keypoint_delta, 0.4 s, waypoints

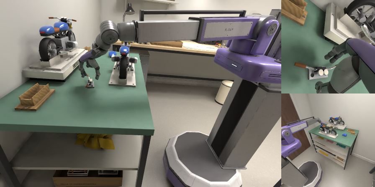R -209 281 643, 7 99 10, -95 3 32, 55, tips 15 12 122, 24 82 123, 6 83 123, -8 31 78, -18 32 70. Base. Camera 1201, 5 48 88, 99 -11 0

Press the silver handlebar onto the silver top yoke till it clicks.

R508502492490501483521497521t500500500i500500500m500500500r500500499l500500501 B500500500
